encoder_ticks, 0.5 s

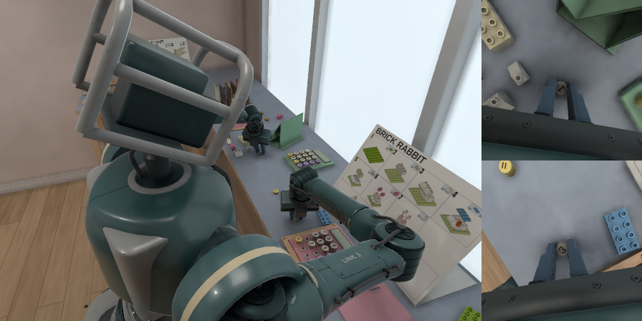R joints 79 7 -96 89 -112 64 30, 450 107 21, 20 29 -94, 83 -56 1, 18. L joints 76 57 -89 65 -107 61 45, 588 492 22, 32 17 -93, 52 -86 2, 18. Torso joints 308. Base. Camera -74 -426 715, 44 71 -55, 84 -54 -3
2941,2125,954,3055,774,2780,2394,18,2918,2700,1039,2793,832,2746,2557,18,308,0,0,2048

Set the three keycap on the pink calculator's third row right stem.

2980,2127,992,3088,802,2879,2576,13,2986,2743,1049,2915,835,2832,2392,13,308,0,0,2048
